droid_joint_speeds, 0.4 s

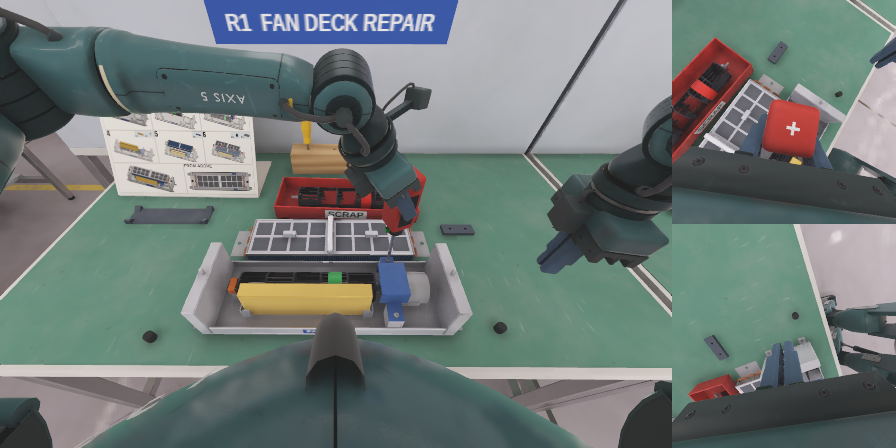R joints 120 81 -111 131 -81 93 -31, 321 -320 182, 0 0 -100, -98 18 0, 4. L joints 106 15 -97 104 -86 56 -157, 413 -104 219, 18 -47 -86, -93 -36 1, 42. Torso joints 367. Base. Head 0 47. Camera 108 0 495, 68 0 -73, 0 -100 0

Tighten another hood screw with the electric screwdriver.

[0.00, 0.00, 0.00, 0.00, 0.00, 0.00, 0.00, 0.94, 0.00, 0.00, 0.00, 0.00, 0.00, 0.00, 0.00, 0.71, 0.000, 0.000, 0.000, 0.000, 0.00, 0.00]
